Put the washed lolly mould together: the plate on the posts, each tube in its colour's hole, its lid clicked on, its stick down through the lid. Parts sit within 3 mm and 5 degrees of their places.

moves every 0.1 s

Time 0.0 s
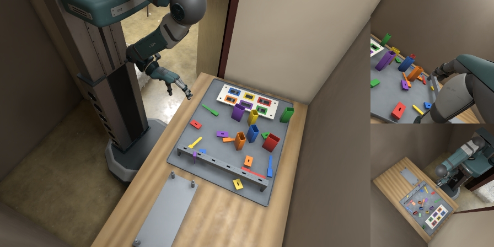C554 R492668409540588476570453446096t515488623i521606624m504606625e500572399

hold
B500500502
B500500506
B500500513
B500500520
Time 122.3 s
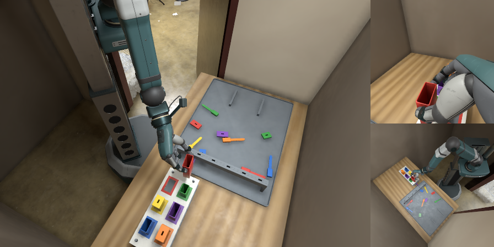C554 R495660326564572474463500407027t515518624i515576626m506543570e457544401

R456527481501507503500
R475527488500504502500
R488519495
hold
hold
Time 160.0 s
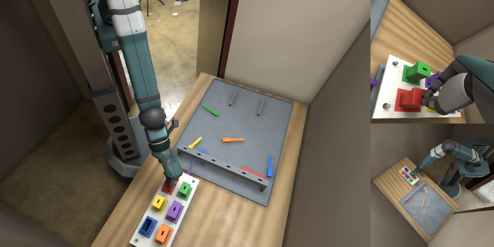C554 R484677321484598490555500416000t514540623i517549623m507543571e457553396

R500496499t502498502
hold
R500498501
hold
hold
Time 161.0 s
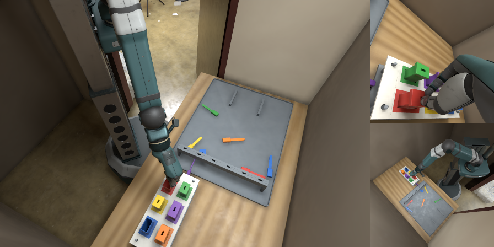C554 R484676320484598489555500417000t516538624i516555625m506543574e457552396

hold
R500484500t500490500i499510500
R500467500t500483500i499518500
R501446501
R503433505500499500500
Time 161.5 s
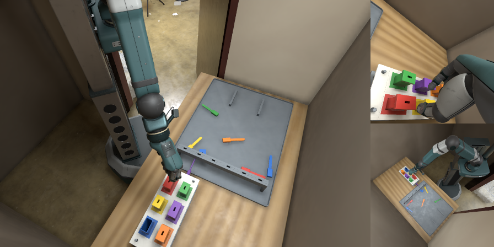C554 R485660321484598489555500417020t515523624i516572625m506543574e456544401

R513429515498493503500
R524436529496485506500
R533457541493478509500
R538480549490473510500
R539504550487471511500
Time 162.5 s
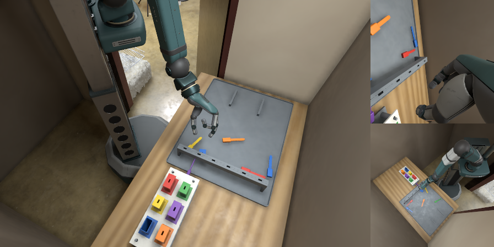C554 R514663356488575435598500482023t515521624i515573625m506543574e471534418

R510580514491491501500
R505576508
R502562504
R501545503
R500524502
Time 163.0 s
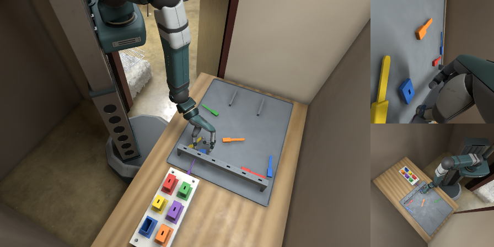C554 R516694358491572431599500487023t515521624i515573625m506543574e484565405

R500509501
hold
hold
R501507501
R502514501499499500500t500505500i500496500
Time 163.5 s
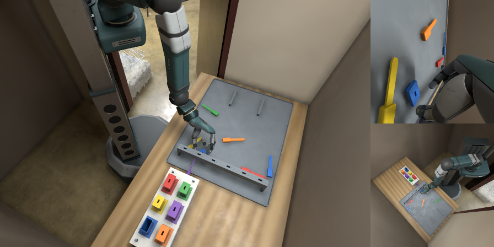C554 R516697359491571431599500487023t515521624i515573625m506543574e485568405

R501518501
R500516501
R500510500t500503500i500496500
Rt500498500
Ri499496500
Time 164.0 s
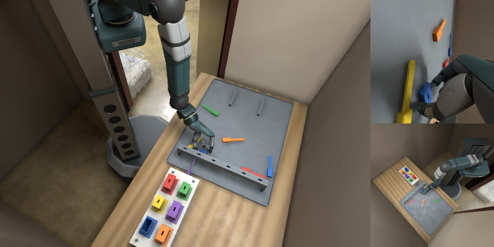C554 R516702359491571430599500487016t516525624i516568625m506543574e486574403

Ri499496500
Ri500496500
R502500502500499500500i501495500
R507501509498496500500i501495500
R513501516495493500500i500499500
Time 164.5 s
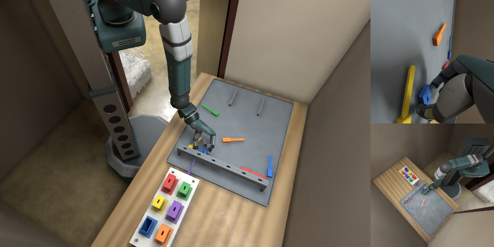C554 R518702361494569428600500491016t515522624i516563626m506543574e487575404

R516501520494492500500t500504500i500499499m500500499
R517501521494491500500m500500498
R516502520494492500500i500498500m500500497
R514501517495493500500t500502500i500498500m500500499
R509501510t501500500i500499500m500500501
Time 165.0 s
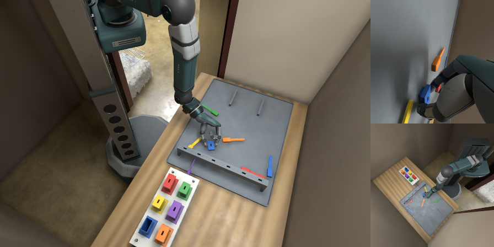C554 R527702370504562421600500505015t515523624i516564626m506543572e493578409

Rt500498500i500501500m500500502
Rt500496500i500504500
Rt500495500i500505500
Rt501497500i500507500
Rt501501500i500506500
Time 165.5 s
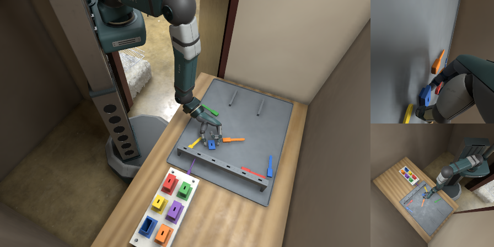C554 R527702370504562422600500505023t515519624i516570626m506543574e494579410

Rt500502500
hold
hold
R500496500506503500500t500493500i499508500m500500501
R501493499513506500500t500492500i499509500
R502491497520511500500
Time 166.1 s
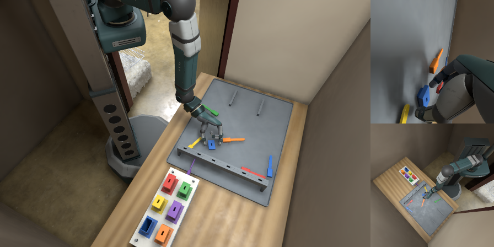C554 R527701370501568427600499501030t515516625i515578626m506543574e493575410

R502490497524515499500
R501490497526519497500
R501491497525521496500
R500493497524523494500
R500494497522525493500
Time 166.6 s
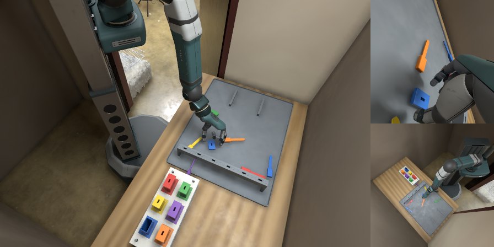C554 R527698370488593465594499466035t515513624i515581626m506543575e489563411

R500495497520526491500
R499495498518526490500
R498495498516527488500
R497496498514527487500
R496497499513527486500
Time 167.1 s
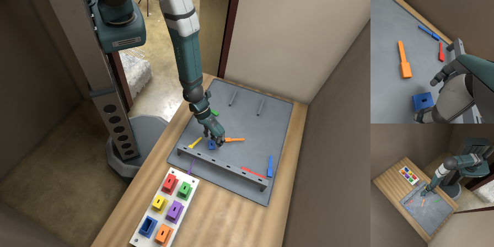C554 R527696370500600500568500426035t515513624i515581626m506543575e486560409

R496497500512527484500
R495497501510527482500
R495497501509526481500
R494497503507524480500
R494498504506522479500
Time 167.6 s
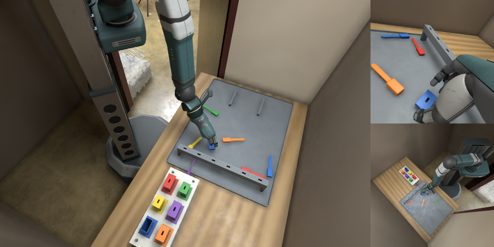C554 R526694372535593509526500403035t515513624i515581626m506543575e484560408

R495502504504517481500
R497504503502512486500
R498504502501506492500
hold
hold
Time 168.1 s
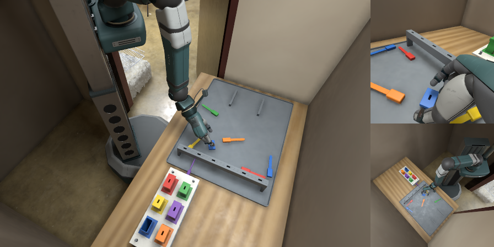C554 R525694373556583504507500400035t515513624i515581626m506543575e485565406

R500500500500500500500
R500501498
R500505492500501500500
R500511486500502499500t500506500i500495500
R501517488500502499500
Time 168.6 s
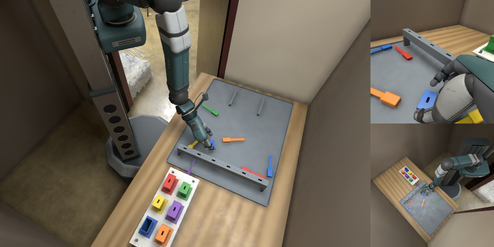C554 R525698369556583503505500400031t515515625i515579626m506543575e485568405

R500519494i500495500
R499512498t500504500i500494500
R499504499t500499500i500494500
Ri500497500
Rt500503499i500497499m500500499
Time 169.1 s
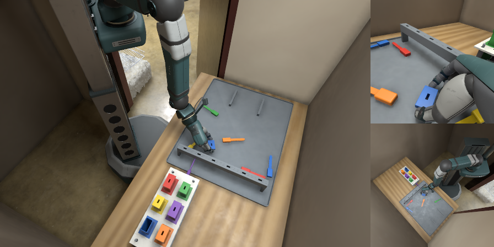C554 R525702368556583502504500400027t515516625i515574626m506543575e485573403

R500498500m500500497
R498485498500500500500t500505499i500497499
R495469493500502500500m500500497
R487454480500504501500t500503500
R477448466500507501500
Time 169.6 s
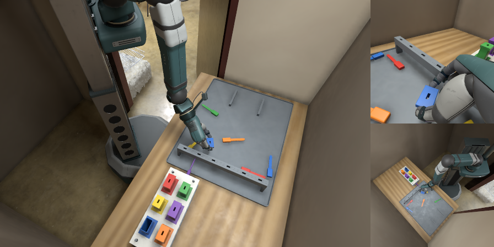C554 R521688362556583500500500400026t515518624i515574625m506543571e481562404

R467453453500510501500
R460462445501512502500
R456471439501513502500
R454478435500513502500
R452486433500512502500
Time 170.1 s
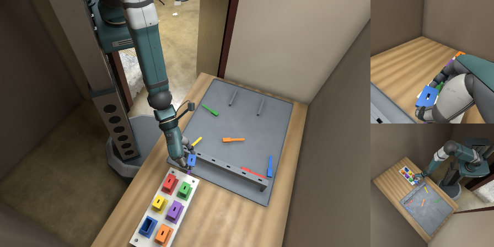C554 R500671332552584489479501402026t515518624i515574625m506543570e463548401

R451491433500511502500
R450496433500511502500
R450499433500510502500
R451505434500509502500
R454510439500508501500
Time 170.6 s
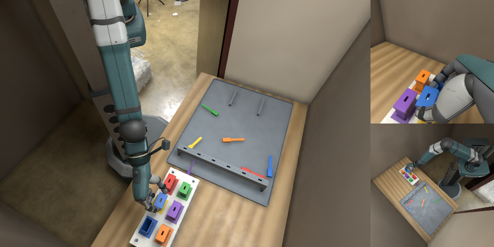C554 R475671298547586481461501408026t515518624i515574625m506543570e449557391

R463515452499507501500
R474517468499504500500
R486512484499502500500
R494505495
hold
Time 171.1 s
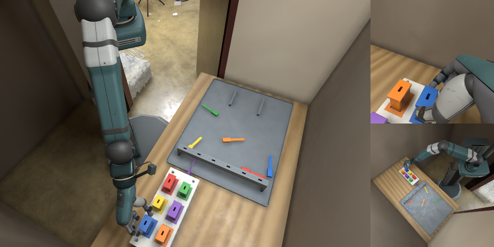C554 R466676286545586478456500410026t515518624i515574625m506543570e444569386

hold
R499500500500500500500
R500500500
R501502500499500500500
R502506500498500500500
R502509500498500500500
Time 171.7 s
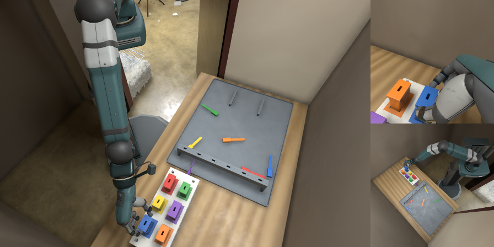C554 R466677286546586477456499410026t515518624i515574625m506543570e444570386

R501510500
R500506500
hold
R500501501
hold
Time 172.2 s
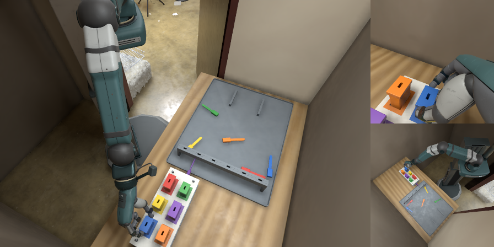C554 R467680286546586476457498410026t515518624i515574625m506543570e444573385

hold
R500500500t500502500i501498500
Rt500499500i500499500
Rt500498500i500502500
Rt500497500i500503500
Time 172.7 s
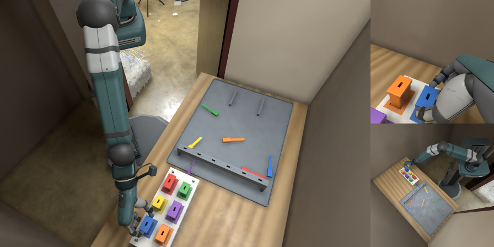C554 R467680286546586476457498410027t515517624i515574625m506543570e444573385

Ri500503500
Rt500499500i500502500
R500497500m500500502
R500491500501501499500i500501500m500500503
R499489500t500513500i500489500m500500503
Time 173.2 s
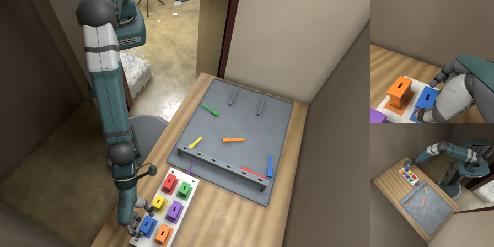C554 R467679286546586477456499410030t515515624i515577625m506543572e444572386

R498493501501501499500t501510499i501491499m500500501
R498498501t500503500i500497500m500500501
Rt500503500i500496500
Ri500497501
hold
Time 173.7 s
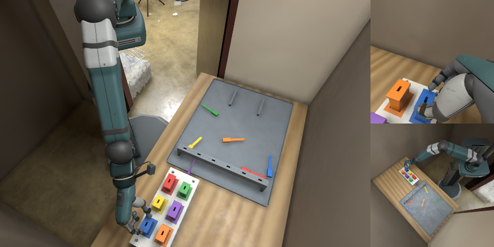C554 R466677286546586477455500411016t515525624i515568625m506543574e444570386

R500502500t500505499i500494499
R500505500t502520495i503480494m500500498
R500507500t500505499i500494498m500501500
R500508500t500508498i501493498m500500497
R500507500t497490502i498512503m500500501
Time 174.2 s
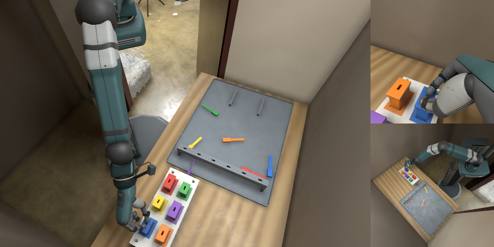C554 R466678287546585477455500411000t518536622i517556623m506544573e444571386

R500507500t496489503i498512503
R500503499t496487503i498513503m500500502
R500497500t495485503i498514503
R499496501t495487502i498511502
R499497500t496491501i499508501
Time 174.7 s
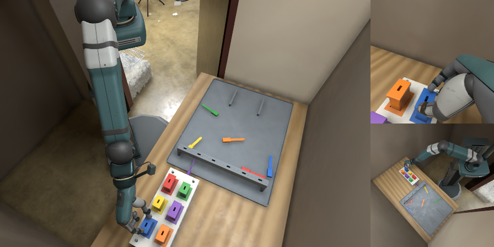C554 R466677287546586477455500411018t514523625i515569626m506543574e444570386

Rt500502500i500499500
R500499500t502506500i500496500
Rt502507499i500495499
R504497505500499500500t502500499i501500499
R511491514500498500500i500502500
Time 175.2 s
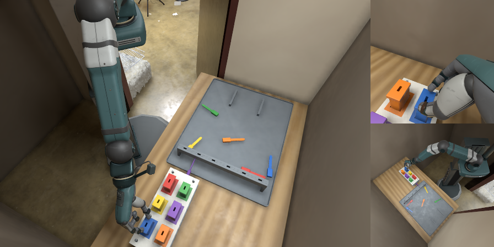C554 R467676287546586477455500410013t515527624i515567625m506543574e444569386

R522489528499497499500i500502500
R534492543499495498500t500499500
R542497554499493498500
R547501559500492498500
R549504561500492497500
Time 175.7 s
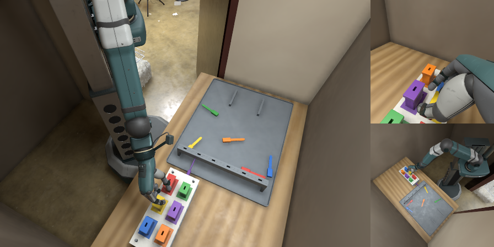C554 R484673309551584480465500407017t515524624i515569625m506543574e453556393

R549507561499491496500
R549509561499491496500
R550510561500490496500
R550511561500489496500
R550513561500489496500
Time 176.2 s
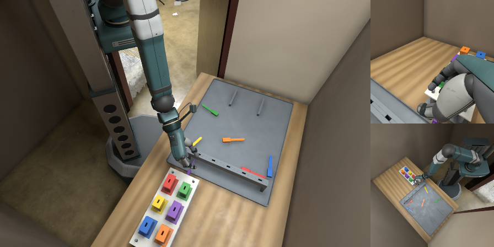C554 R508677340559580488481500402017t515524624i515569625m506543574e468554400

R550515561500488496500
R549518560500488496500
R547521558500487496500
R544525555500488497500
R536527545500490498500
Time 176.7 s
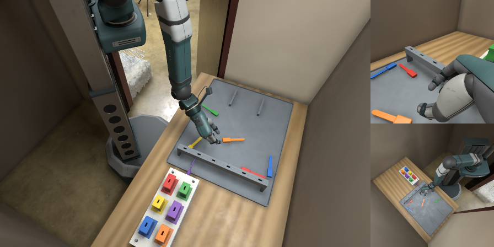C554 R533687370565576502503500400017t515524624i515569625m506543574e486562408

R525528531500493498500
R514521517500496499500
R506510508
hold
hold
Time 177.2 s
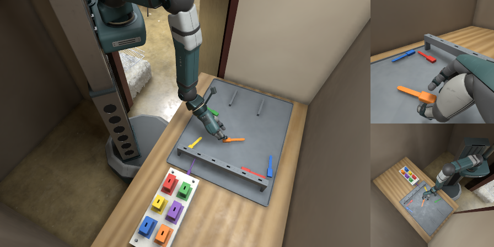C554 R540695379566575506510500400017t515524624i515569625m506543574e493571411

hold
R500505493501504495500
R500511487501507492500t500504500i500496500
R500517488500505493500
R499520494500503496500t500504500i500496500
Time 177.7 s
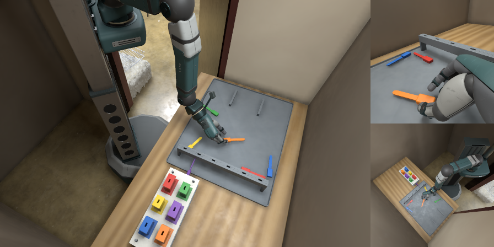C554 R540699375572570503504500400013t515527624i515566625m506543574e493578409

R499514498t500504500i500495500
R499505499
Rt499503500i500495500
Rt499504500i500495500
R498499499t499502499i500497499
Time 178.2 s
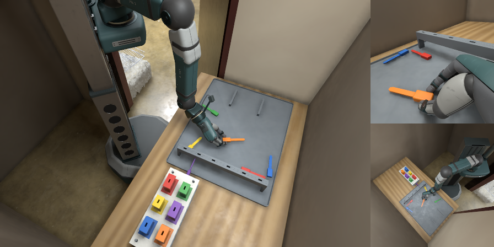C554 R540703375573569502502500400008t516529625i515562626m506543574e493582408

R491490496500501501500t500502499m500500498
R480478491500503502500m500500497
R464467483500507503500
R449462476500509504500
R440462471500511505500
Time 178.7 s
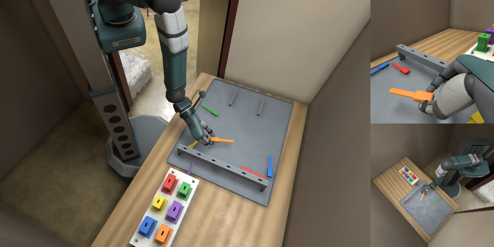C554 R522689367569572494492500400008t515529624i515561625m507544571e484568404

R437464469501512505500
R434467468501513506500
R433470466501513507500
R431474464502513507500
R430477463502513507500
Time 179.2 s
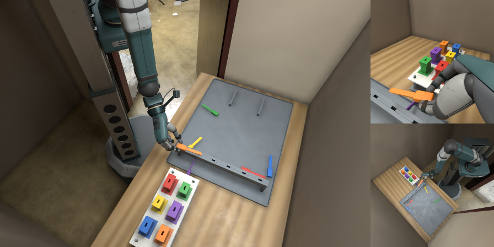C554 R488673350558579482469501405008t515529624i515561625m507544571e461548400

R429483462502512507500
R428491460502512507500
R429504459503511507500
R434519459503510506500
R450540465502507505500
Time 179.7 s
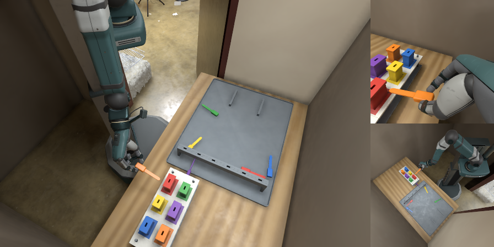C554 R454675330545586475451501413008t515529624i515561625m507544571e441546396

R470554472502503504500
R491548480501499503500
R505531485500497502500
R511508488500497501500
R512491490500498500500
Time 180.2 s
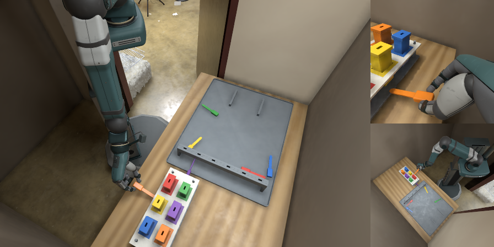C554 R453691321542588478453500412008t515529624i515561625m507544571e439564387

R510478492499499499500
R509473495
R512471495498501497500
R517475493497501495500
R521480490497501494500
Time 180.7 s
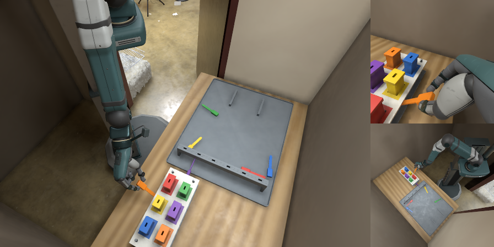C554 R460678317547585475453500412008t515529624i515561625m507544571e441555391

R524484488498500495500
R525489487498499496500
R523491488499498498500
R515482493500498500500
R504466496
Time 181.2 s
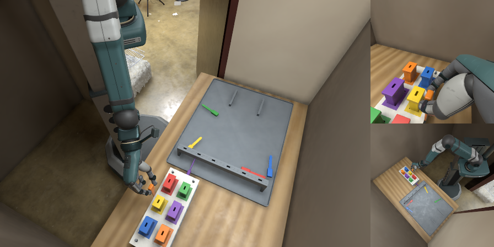C554 R470669311551582475455500411008t515529624i515561625m507544571e446552393

R500447495501499501500
R502435486501499502500
R511441467502497502500
R520459449502496503500
R527491439502496503500
